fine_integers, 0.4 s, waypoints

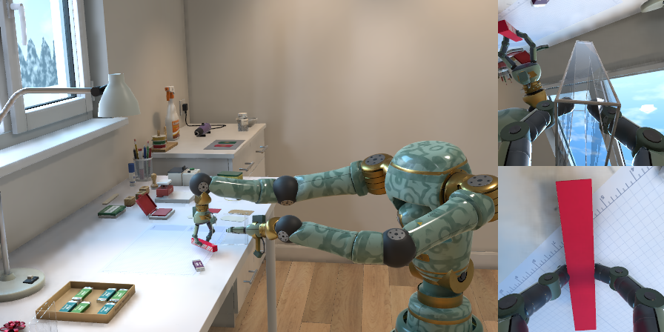R 487 -453 31, 0 0 -100, 99 10 0, 11, tips 0 -11 95, 0 11 95. L 528 -231 132, 36 -91 -19, 89 29 34, 8, tips 0 9 95, 0 -9 96. Camera 1321 1050 636, -54 -81 -22, -83 56 -3
48681,-45333,3084,21036,23315,-73,1066,0,-1083,9523,0,1073,9546,52820,-23142,13183,12568,12854,-6024,787,0,945,9508,0,-932,9574

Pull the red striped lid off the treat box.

48756,-45427,1671,20983,23254,48,0,0,786,8492,0,-1673,7802,52835,-23152,13177,12570,12853,-6023,0,0,-1132,8206,0,2068,7309
